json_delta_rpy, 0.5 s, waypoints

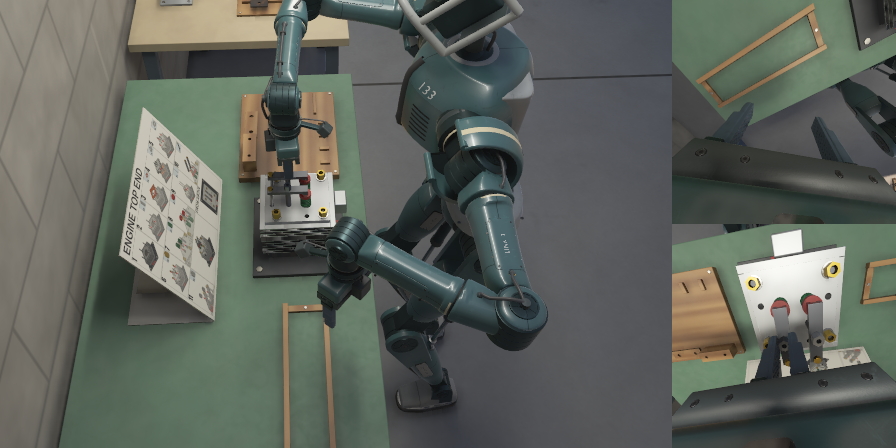R 403 28 196, 0 0 -100, -8 100 0, 13. L 300 395 212, 0 -1 -100, -66 -75 1, 82. Base. Camera 367 1119 1382, -4 -62 -79, -100 6 1

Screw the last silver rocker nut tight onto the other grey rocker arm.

{"right": {"position": {"x": 1.1, "y": 0.7, "z": -0.1}, "rotation": {"roll": 0.0, "pitch": 0.1, "yaw": -67.0}, "grip": 0.07}, "left": {"position": {"x": 0.1, "y": 0.0, "z": -0.2}}}
